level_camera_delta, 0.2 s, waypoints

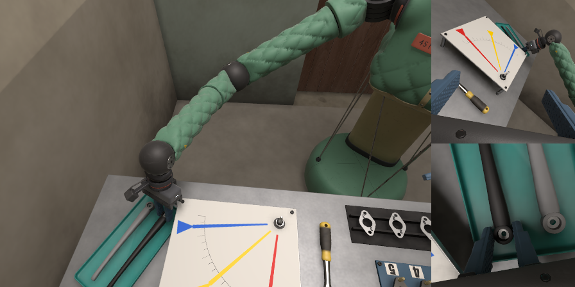R -194 723 297, -8 94 -32, -82 12 55, 26. L 377 450 180, -90 44 -3, -22 -37 90, 110. Camera 749, -5 79 61, 100 6 0

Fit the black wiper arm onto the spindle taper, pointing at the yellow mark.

R500500500500500500474 L500500500500500500500
